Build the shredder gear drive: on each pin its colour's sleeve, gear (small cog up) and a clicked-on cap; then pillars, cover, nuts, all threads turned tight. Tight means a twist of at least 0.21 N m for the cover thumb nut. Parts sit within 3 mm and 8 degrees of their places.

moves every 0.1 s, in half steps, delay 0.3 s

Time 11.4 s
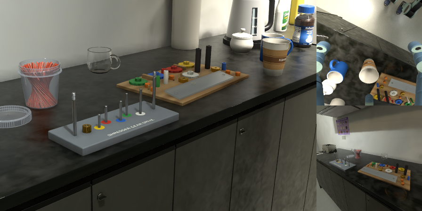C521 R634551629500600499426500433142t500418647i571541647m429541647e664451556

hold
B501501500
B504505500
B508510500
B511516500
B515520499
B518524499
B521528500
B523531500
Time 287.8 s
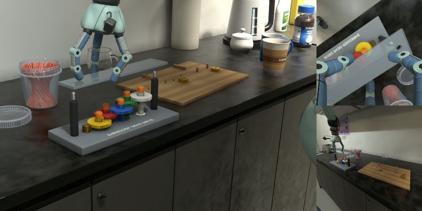C521 R470580503489599491404492529066t500462646i540523646m467521649e548469517

R503508499501500503500
R502510501501500503500
R502510501501500503500
hold
R500502500
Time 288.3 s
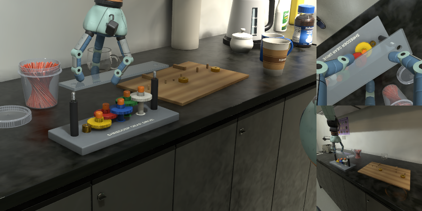C521 R470581503487599491405490530066t500462646i540523646m467521649e549468517

R498504499
R500508500
R500508500
R500508500
R500510500
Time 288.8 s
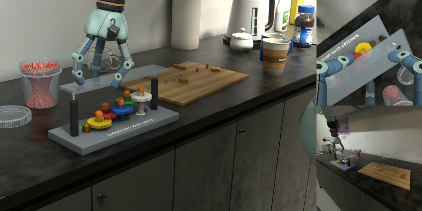C521 R470583503486599492405489529066t500462646i540523646m467521649e549468517

R500512500
R500512500
R500510500
R500510500
R500508500
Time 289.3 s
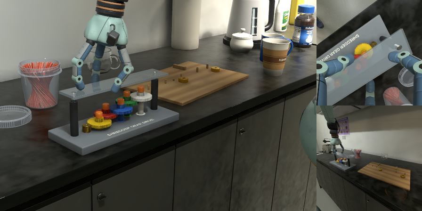C521 R470586503486599492405489530066t500462646i540523646m467521649e547470517

R500506500
hold
R500502500
hold
Rt500501500
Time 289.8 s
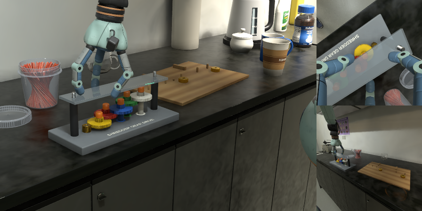C521 R470588503485599492405489530066t500462646i540523646m467521649e546471517

Rt500501501
Rm503496499
Rt500502500m501499500
Rt500500499i501501500m499501500
Rt500498499i503502500m497502500
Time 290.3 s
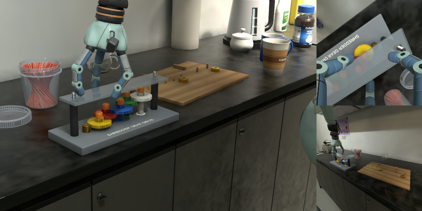C521 R470589503486599492405489529067t500461647i540523646m467521649e546471517

Rt500497499m496502500
Rt500498500i502501500
Rt500496500m496501499
Rt500495500m495501498
Rt500495500
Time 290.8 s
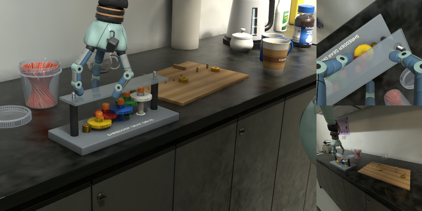C521 R470589503486599492405489529073t500458646i542524646m464523649e546471517

Rm497501499
Rt500498500m498501499
hold
Rt500499500
Rm499500500
hold
R500496500
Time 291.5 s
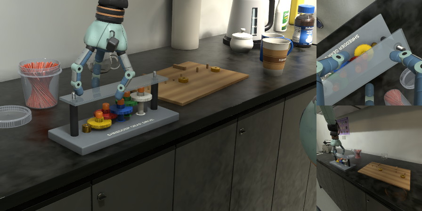C521 R470589503486599492405489529081t500452646i542524646m458525647e546471517

R502490501
R502482501
R500478500
R498476499
R500478500
R500486500
R500496500
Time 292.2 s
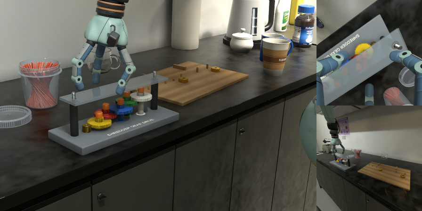C521 R470585503486599492405489529081t500451647i542524646m458525647e548469517

hold
hold
R501488503t500506499i495497499m505497499
R504476508t500512492i490494492m510494492
R512470523500494500500t500512490i490494491m510494490
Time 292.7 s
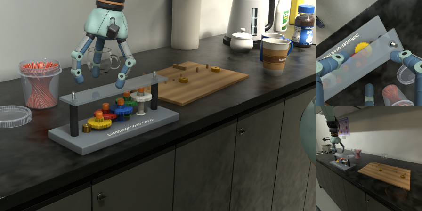C521 R470582503486599492405489529081t500451647i542524646m458525647e549468517

R523472541501488498500t500512488i488493488m511493488
R532482563503480499500t500510493i490494493m509495493
R542494580503474499500i496498496m504498496
R544504585503468497500i497498499m502499499
R543510583504464495500t500499503i497498498m503498498
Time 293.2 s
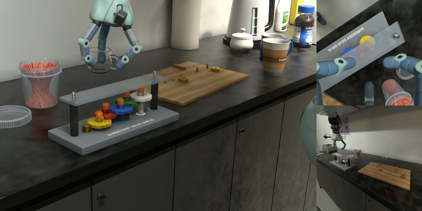C521 R474576510486599491403489523049t500468635i528516635m472516635e553465520

R540514580504464495500t500495505i493496497m507496497
R539516575503466497500t500497501i499500500m501499500
R538518573505464497500t500503497
R535518568505464497500
R536518566505464497500
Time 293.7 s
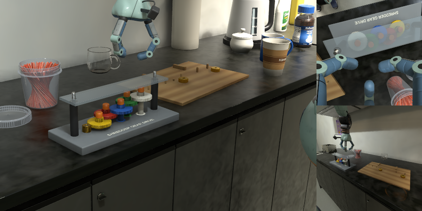C521 R485578532492599490401491492037t500469637i521512631m478512631e559462529

R536518566505464497500t500501499
R532518565505464497500i501500500
R532520565505464497500
R534520565504464499500
R536520566506464500500
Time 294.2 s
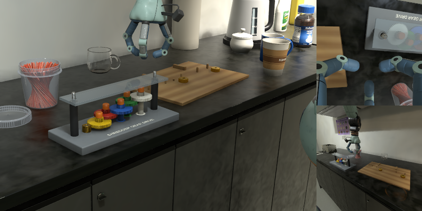C521 R495583551497600491409493459038t500473633i523513632m476513632e561462537

R535520568506464500500
R535522568504464499500
R538526571504464499500
R540528573506466500500
R542530578506466500500
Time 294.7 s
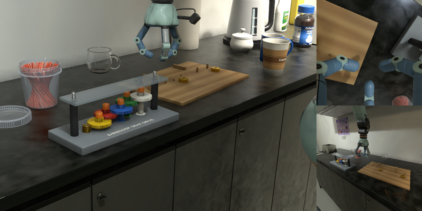C521 R505588570500600494429496430038t500473633i524513632m476513632e562465544

R543534583506466500500
R540536578504472499500
R534536565504478501500
R526534550504486501500
R520532536
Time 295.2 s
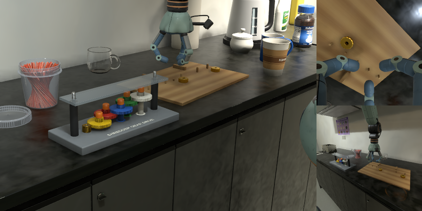C521 R516597591500600498455499411038t500473633i524513632m476513632e563469555

R512526523
R505520512
R501510503
R501504498500498500500
hold
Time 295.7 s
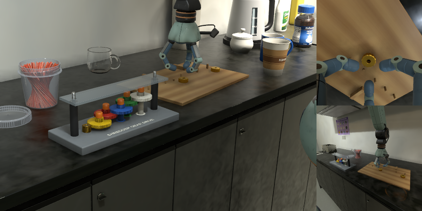C521 R522606602500600500463500407038t500473633i524513632m476513633e563475563

hold
R502508501
R502516501
R502522501
R502524501
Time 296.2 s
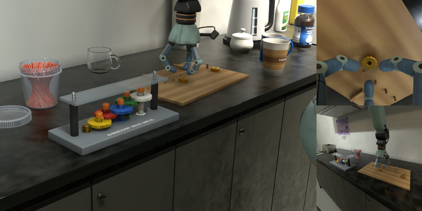C521 R522607602500600500464500407038t500473633i524513632m476513632e562476564

R502520501
R500516500
R500510500
R500506500
hold
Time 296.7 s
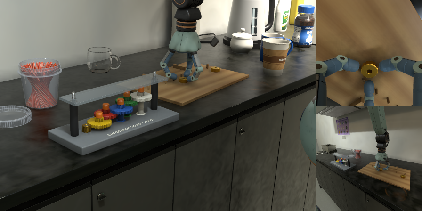C521 R523612602500600500464500407038t500473633i524513632m476513632e561479566

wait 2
Rt500505500i496498500m504498500
hold
Ri496498500m504498500
Rt500503500i496498500m504498500
Rt500503500i496498500m504498500
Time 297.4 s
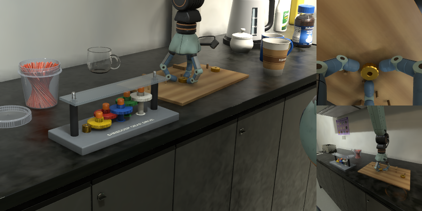C521 R523614602500600500464500407036t500474633i523513632m477513633e560480566

Rt500501500i500499500m501500500
Rt500500499i497498498m503498498
Rt500503497i493496495m507496495
Rt500505496i490495494m509495494
Ri491496495
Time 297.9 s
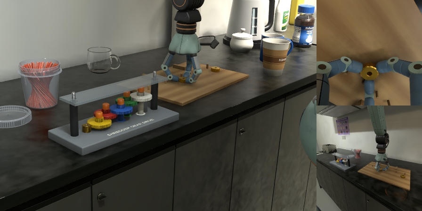C521 R523613602500600500464500407027t500479633i519511633m481511633e560480566

hold
Rm507496496
R500496500
R500488500i492496496
R500476494500498500500
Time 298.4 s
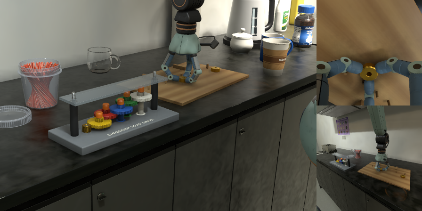C521 R523614602500600500464500407025t500479631i518510632m483510631e560480566

R496464486500492500500
R491456476500484500500
R487456462500476500500
R485460453500470500500
R482464450500466500500
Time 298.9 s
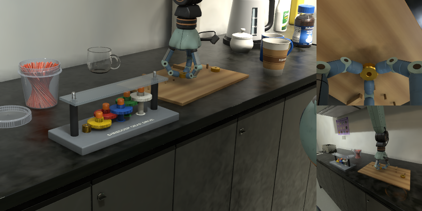C521 R522609601500600500466500406025t500479631i518510632m482510631e562477564

R484470451500464500500
R484472451500462500500
R485476453498462499500
R485476455498462499500
R486478458500464500500
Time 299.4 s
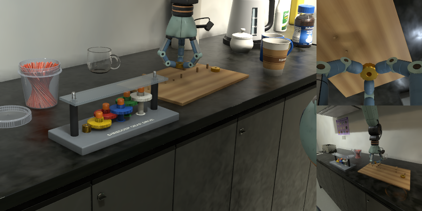C521 R518598589500600500494500400025t500479631i518510632m482510631e564468555

R486480458500464500500
R486482458500464500500
R486482458500464500500
R486482458498464499500
R484480457498462499500
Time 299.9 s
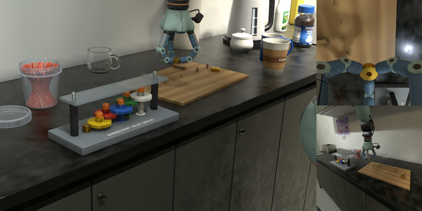C521 R514592576500600500529500404025t500479631i518510632m482510631e565464547

R486482458500464500500
R487482456500464500500
R485482455500464500500
R484482453500464500500
R484482451498464499500t500504498i492496495m507495496
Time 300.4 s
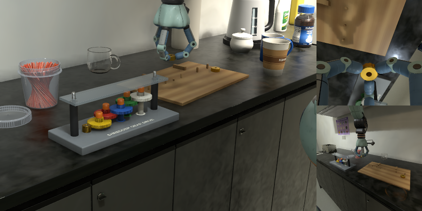C521 R510587565500600500561500421025t500479631i518510632m482510631e566460541

R483480448498464499500
R482480446500466500500
R481482441500468500500
R482486444499472502500
R485490449499482502500
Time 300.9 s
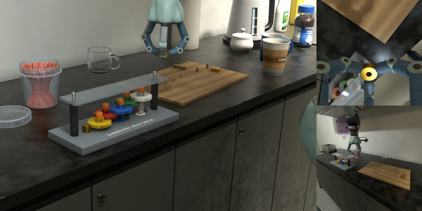C521 R506582551500600500584499446025t500479631i518510631m482509631e566458535

R487496460498490499500
R491504474
R494508486
hold
hold
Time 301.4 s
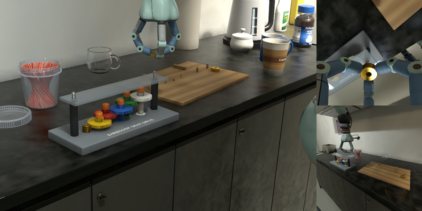C521 R501578537500600500594500466025t500479632i517509631m482509631e566457529

hold
R500506500t500509495i487493491m513492491
R501512498t500515491i480489484m520488484
R501516496t500516490i478488482m522487482
R501520498
R500520500
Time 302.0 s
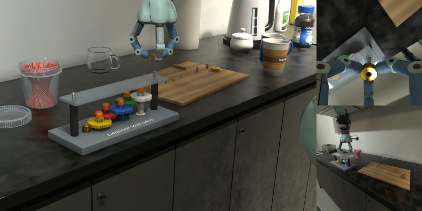C521 R501580535500600499594500466024t500479631i517509631m482509631e564458529

R500520500
R500514500
R500510500
R500510500
R500512500
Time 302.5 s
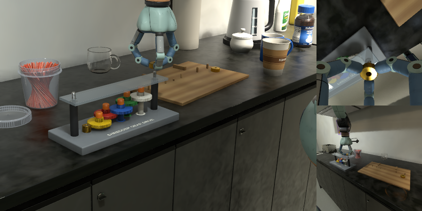C521 R501585535500600499594500466024t500479632i518509631m483509631e562460529

R500512500
R500512500
R500510500
R500506500502502501500
R500506500500514500500
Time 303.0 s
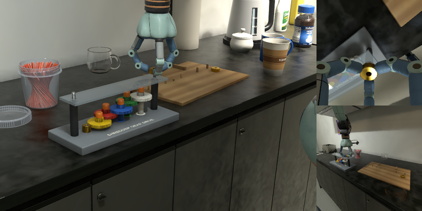C521 R501588535500600499594499466024t500479632i518509631m483509631e560461530

R500506500500532500500
R500506500500554500500t500516490i476490482m520486483
R500506500498572499500
R500506500498590499500
R500506500498606499500
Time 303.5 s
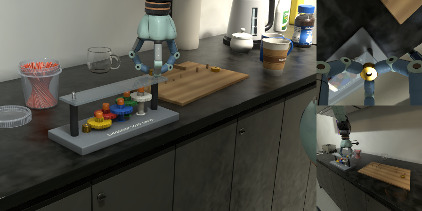C521 R501589535500600500589500455024t500479631i519508631m484510631e559461529

R500506500498610499500
R500506500498608499500
R500506500499610497500
R502506501499610497500
R502506501500610500500
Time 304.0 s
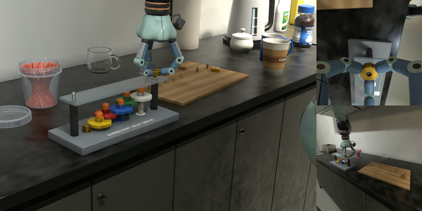C521 R501589535499600500524500403024t500479631i518509631m483510631e559461530

R502506501500610500500m520485483
R503506499498612499500
R503506499498612499500
R503506499498612499500
R503506499498610499500
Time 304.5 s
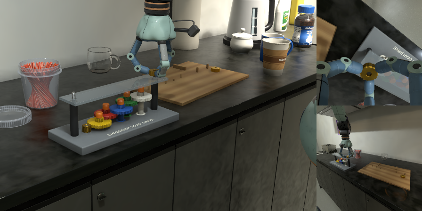C521 R500589535500600500430500429024t500479631i518509631m483510631e559461529

R503506499500608500500
R503506499500610500500
R501506498498610499500
R501506498498612499500
R501506498500612500500
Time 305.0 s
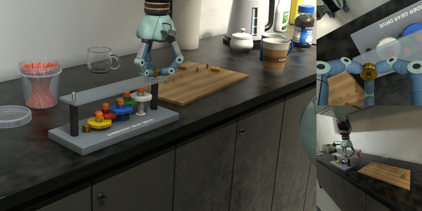C521 R501589535500600500403500525024t500479631i518509631m483510631e559462530

R501506496500610500500
R501506498499610502500i476490481m520484482
R501506498497612501500
R499506497498612499500
R499506497500608500500
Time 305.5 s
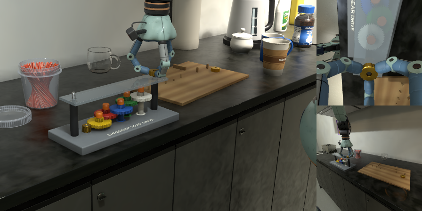C521 R501589535500600500471500596024t500479631i518509631m483510631e559462530

R499504497500608500500
R499504497500610500500
R499504497500612500500
R499504497500602500500
R498504499500562500500
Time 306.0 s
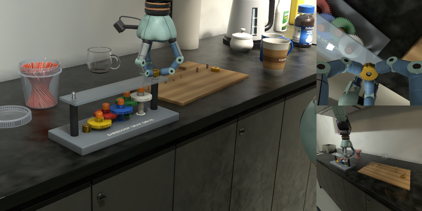C521 R501589535500600500567500574024t500479631i518509631m483510631e559462530

R498504499500524500500
hold
hold
R498504499500498500500t500512493i481492487m516488488
R498504499500494500500t500504498i493497497m506495497
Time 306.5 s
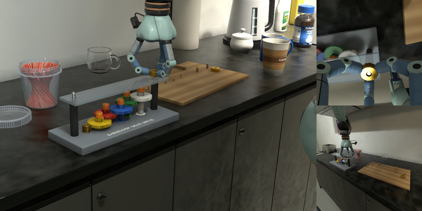C521 R501589535500600500599500513024t500479631i518509631m483510631e559462530

R498504499500484500500t500499500i501500500m499500500
R498504499500466500500t500497500i503501500m498502500
R500502500502440501500t500497500i503501500m498502500
R500502500502416501500
R500500500500400500500
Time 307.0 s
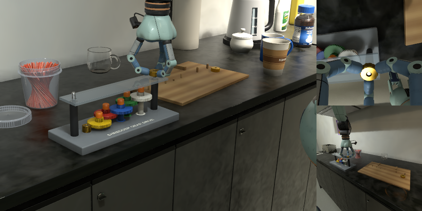C521 R501589535500600500598500518025t500479631i518510632m482509632e559462530

R500500500500388500500i500501500m498501500
R500500500500384500500t500499501i500501501
R500500500500380500500i501501501m498501501
R500500500502382501500i501501501
R500500500502382501500
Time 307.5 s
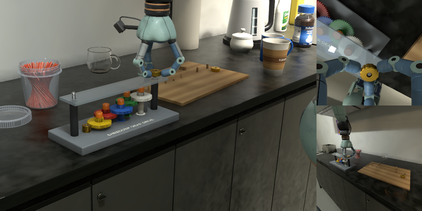C521 R501590535500600500555500583031t500476631i521511632m480511632e559462530

R500500500500382500500
R500500500500382500500
R500500500500382500500
R500500500502382501500
R500500500502382501500
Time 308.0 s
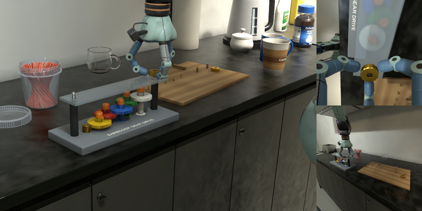C521 R501590535500600500449500586034t500475632i522512633m478512633e559462530

R500500500501380498500
R498500499501382498500
R500502500500382500500
R501500498502382501500
R500500500502382501500
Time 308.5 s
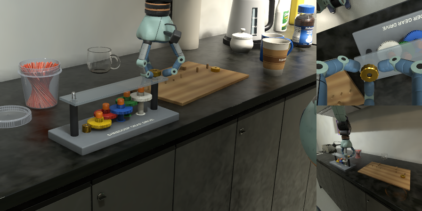C521 R501590535500600500400500491034t500475632i522512633m478512633e559462530

R500500500500380500500
R500500500500382500500
R500500500502382501500
R500500500502382501500
R500500500500380500500
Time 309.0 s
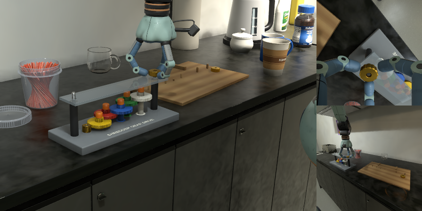C521 R501590535500600500465500406034t500475632i522512633m478512633e559462530

R500500500500382500500
R500500500502384501500
R500500500502392501500
R500500500500430500500
hold
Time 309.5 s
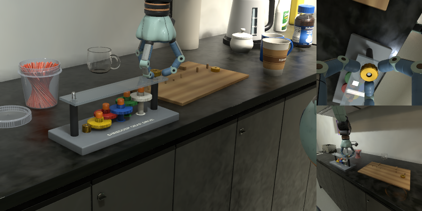C521 R501590535500600499569500428034t500475632i522512633m478512633e559462530

hold
hold
R500500500500502500500t500505500i495498500m504498500
R500500500500506500500
R500500500500520500500t500505500i495498500m505498500
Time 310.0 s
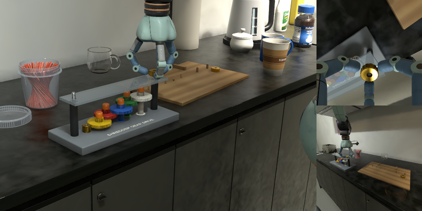C521 R501590535500600500596500472034t500475632i522512633m478512633e559462530

R500500500500536500500t500499500i500500499m504497500
R501500498500562500500t500502498i495497496m505497497
R501500498500584500500t500509494i485492490m513492490
R500500500500596500500t500514491i480489486m517489485
R499500502500604500500t500515490i479489484m518488484
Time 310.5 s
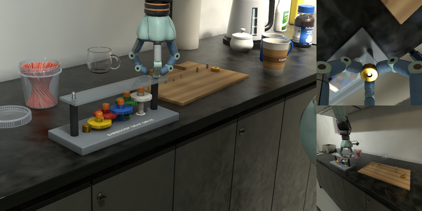C521 R501590535500600500588500452027t500478633i519511633m483511633e559462530

R500498500498606499500t500517489i479488483m520488483
R500498500498610499500i478487482m521487482
R500498500500608500500
R500496500500608500500
R500496500498608499500
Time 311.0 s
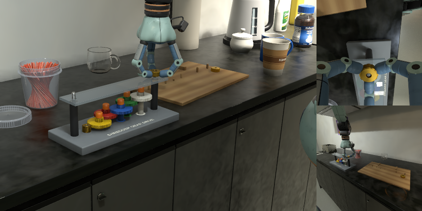C521 R501590535500600500512500401022t500480631i516509631m484509631e559462530

R502496501498608499500
R502496501500608500500
R502496501500608500500
R503496499499608502500
R503496499499608502500
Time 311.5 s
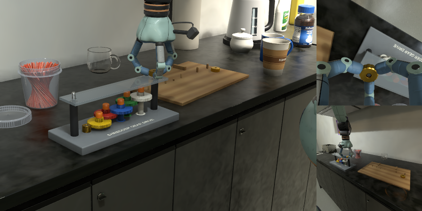C521 R501590535501600500421500438022t500480631i516510631m484509631e558462530

R503496499500606500500
R503496499498608499500
R503496499498610499500
R501496498500610500500
R501496498500606500500
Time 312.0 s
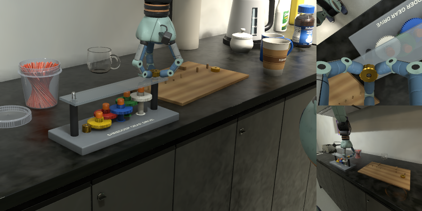C521 R501590535500600500406500535022t500480631i516510631m484510631e558462530

R501496498499608502500
R501496498500610500500
R501496498500608500500
R501496498500608500500i479486483m521486482
R501496498500608500500
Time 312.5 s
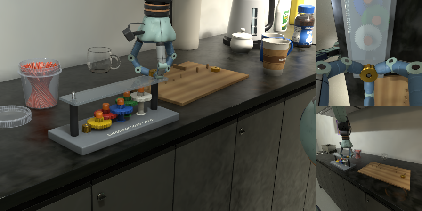C521 R501590535500600500482500598022t500480631i516510631m484510631e558462530

R501496498500606500500
R499496497500610500500
R499496497500608500500
R499496497500600500500
R499496497500564500500
